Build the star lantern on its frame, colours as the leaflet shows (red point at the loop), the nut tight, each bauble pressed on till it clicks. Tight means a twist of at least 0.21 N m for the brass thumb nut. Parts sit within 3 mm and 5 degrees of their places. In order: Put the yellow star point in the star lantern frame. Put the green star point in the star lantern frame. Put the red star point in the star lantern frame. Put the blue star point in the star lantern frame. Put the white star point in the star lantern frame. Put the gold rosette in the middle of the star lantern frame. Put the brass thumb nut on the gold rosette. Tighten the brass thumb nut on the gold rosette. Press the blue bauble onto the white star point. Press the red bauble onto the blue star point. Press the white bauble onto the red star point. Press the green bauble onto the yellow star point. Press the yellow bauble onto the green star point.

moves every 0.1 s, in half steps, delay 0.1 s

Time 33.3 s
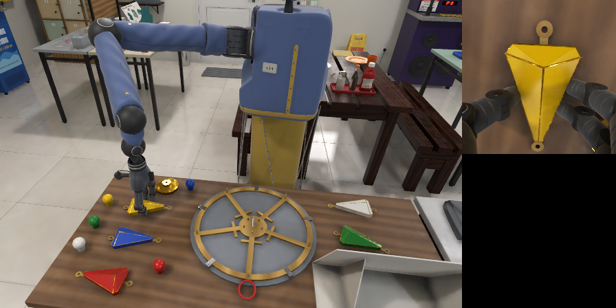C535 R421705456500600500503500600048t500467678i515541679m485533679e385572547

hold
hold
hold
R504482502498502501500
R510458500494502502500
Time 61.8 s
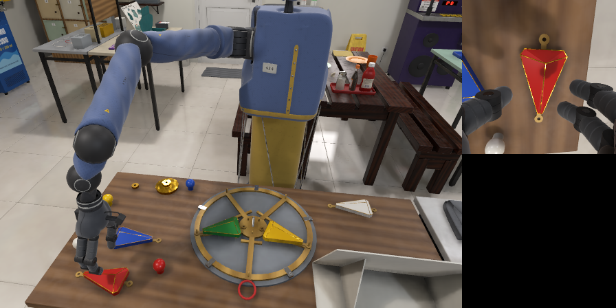C535 R408685385498600493480492402062t500456677i515546678m485534678e426572498

R489520496509502498500
hold
hold
R503496508
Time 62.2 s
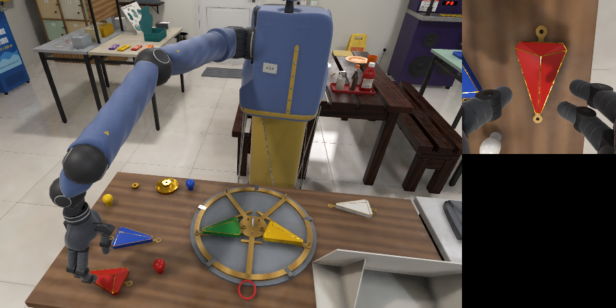C535 R405688382501600500478500402062t500456677i515546678m485534678e440581488

hold
R504510502501500502500
R506526501501498502500
R508546501
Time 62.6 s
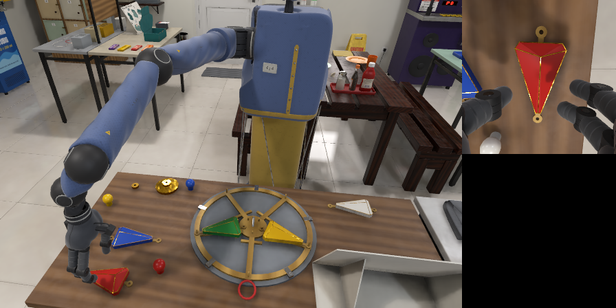C535 R405689382500600500479500402062t500456677i515546678m485534678e442582487

R507560502500498500500
R505560504498498501500
R504546505
R502526506
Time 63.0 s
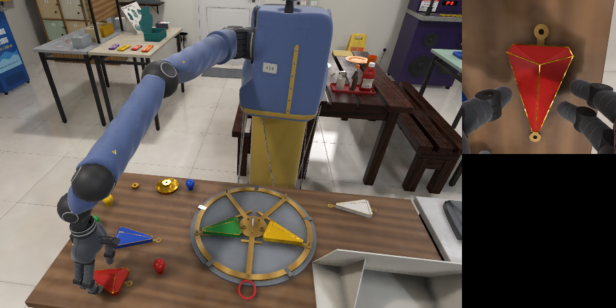C535 R406701381500600501480501402062t500456677i515546678m485534678e445591485

hold
hold
hold
hold
